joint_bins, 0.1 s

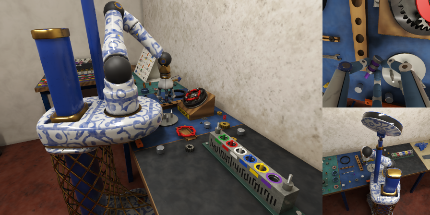R joints -105 47 -60 133 81 43 80, 260 305 78, 2 15 -99, -9 -99 -15, 25, tips 0 -23 147, 15 12 144, -15 12 144. Torso joints 578. Base. Camera 219 -753 509, 1 91 -41, 100 -2 -4

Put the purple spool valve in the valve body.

126 122 120 129 118 130 129 18 128 128 128 128 128 128 128 128 128 128 128 128 128
